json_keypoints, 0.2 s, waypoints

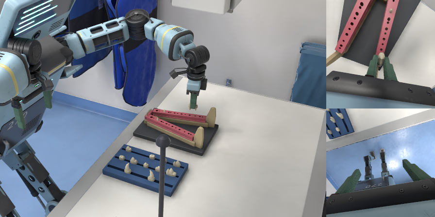R 271 -125 296, 0 0 -100, 0 -100 0, 110. L 572 413 117, 0 0 -100, -24 97 0, 16. Base. Camera 1052 -907 1015, -35 76 -55, 90 44 3
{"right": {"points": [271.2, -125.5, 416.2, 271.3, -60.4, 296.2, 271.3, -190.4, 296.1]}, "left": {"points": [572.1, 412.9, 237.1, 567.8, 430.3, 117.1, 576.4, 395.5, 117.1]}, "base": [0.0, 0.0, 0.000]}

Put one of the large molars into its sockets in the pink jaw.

{"right": {"points": [271.3, -125.4, 416.2, 271.3, -60.3, 296.2, 271.3, -190.3, 296.2]}, "left": {"points": [573.3, 412.6, 221.0, 570.8, 422.2, 101.0, 575.6, 402.8, 101.0]}, "base": [-0.1, 0.0, 0.000]}
